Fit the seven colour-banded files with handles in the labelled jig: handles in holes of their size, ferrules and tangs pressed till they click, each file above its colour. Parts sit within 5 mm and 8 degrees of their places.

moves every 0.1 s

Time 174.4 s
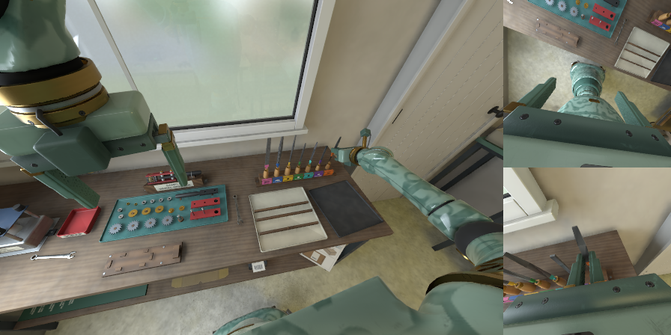C547 R593621395484550585598501518010e615583278 L459550286500600502595499531110e398487248

hold
hold
R502501500500501499500
R504503499
R503507499501501499500
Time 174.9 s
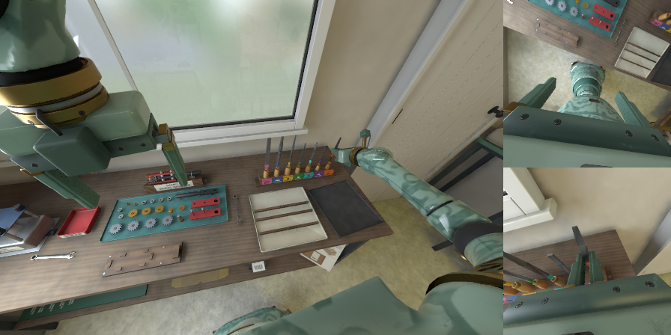C547 R594622395485551585599500517010e615584277 L459550286500600502595499531110e398487248

R501511499
R500508500
R500503500
hold
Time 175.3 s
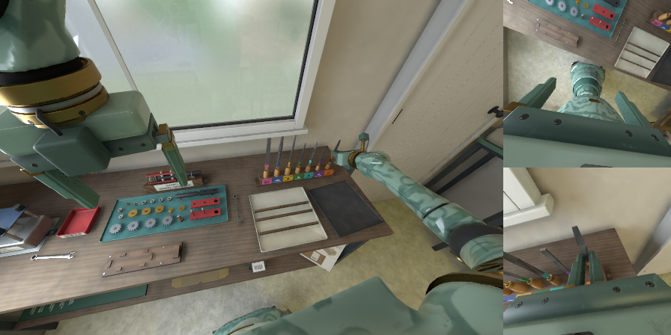C547 R594625395486550585599499517010e613585277 L459550286500600502595499531110e398487248

hold
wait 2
R500498500
hold
hold
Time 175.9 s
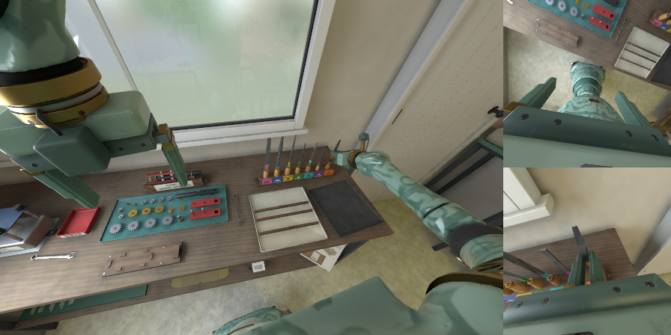C547 R594625395486550585599499517010e613585277 L459550286500600502595499531110e398487248

hold
R500509499
R500518499
R500520500
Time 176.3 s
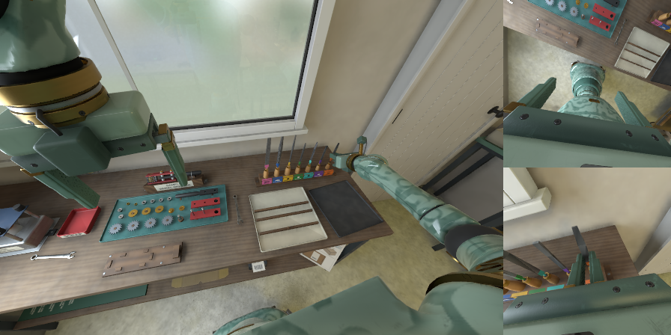C547 R594630395486550585599499517010e612586278 L459550286500600502595499531110e398487248

R500515500
R500508499
hold
hold
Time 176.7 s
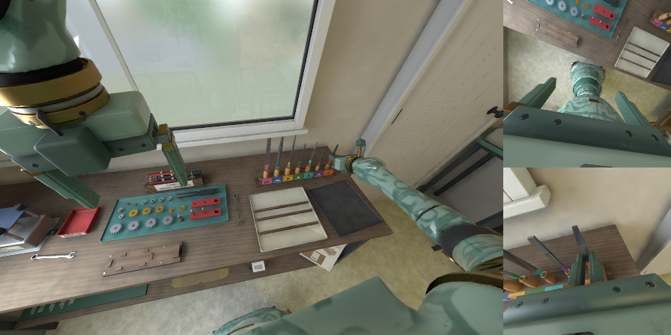C547 R594631396486549586599499517010e611587279 L459550286500600502595499531110e398487249

R500505499
R500502499
R500500500
R500500499498500500514
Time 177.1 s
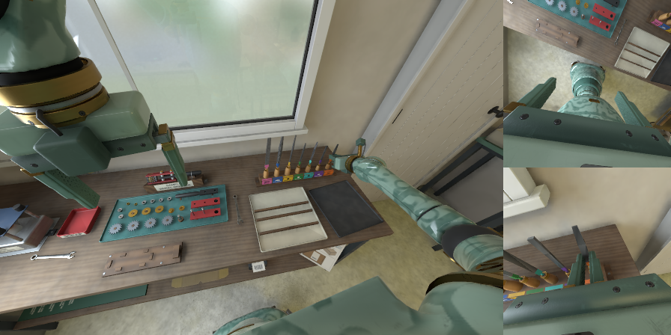C547 R594631395486549586599499517010e611587278 L459550286500600502595499531110e398487248

R501500498499500500500
R501499496500500500518
R501497492
R502497486
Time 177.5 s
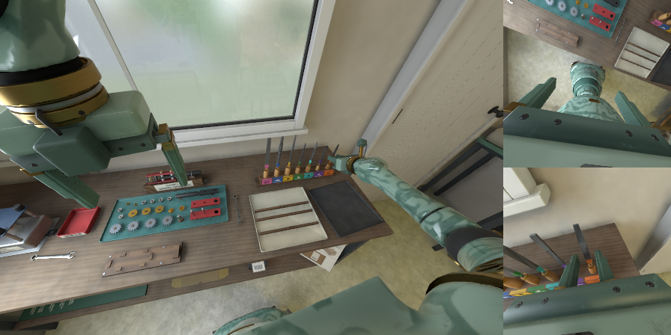C547 R595631393486550585599499516030e612587276 L459550286500600502595499531110e398487248

R505495474
R506492463
R506490458
R506490460
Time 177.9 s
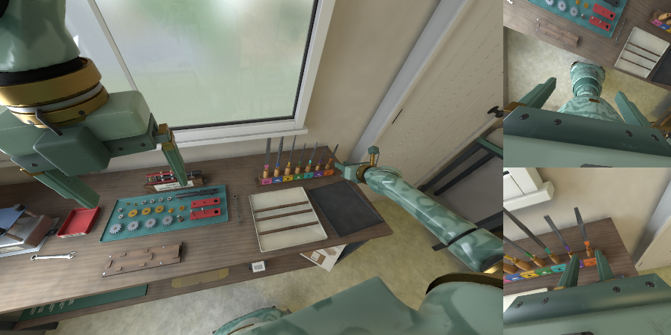C547 R597628380486550585599499516030e618586263 L459550286500600502595499531110e398487248

R505492470
R503495480
R501497491
R500499497
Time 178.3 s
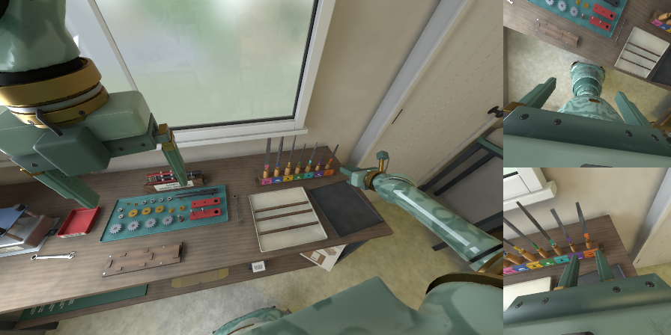C547 R599626371486550585599499516030e621584254 L459550286500600502595499531110e398487248

hold
hold
hold
hold
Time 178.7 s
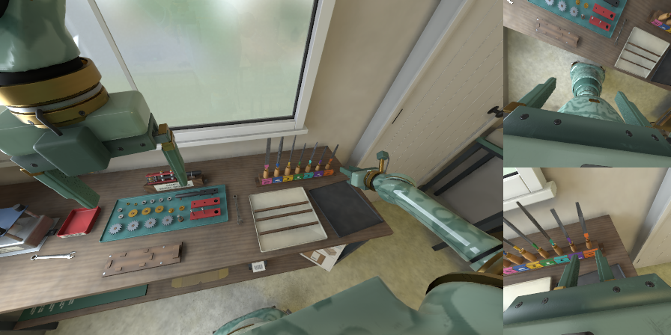C547 R599626370486550585599499516030e621584254 L459550286500600502595499531110e398487248

hold
hold
hold
hold
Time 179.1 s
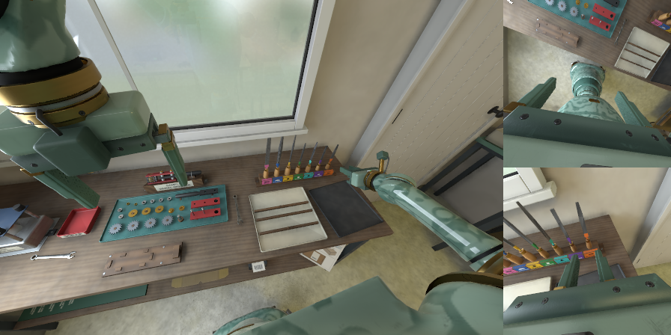C547 R599626370486550585599499516030e621584254 L459550286500600502595499531110e398487248

done
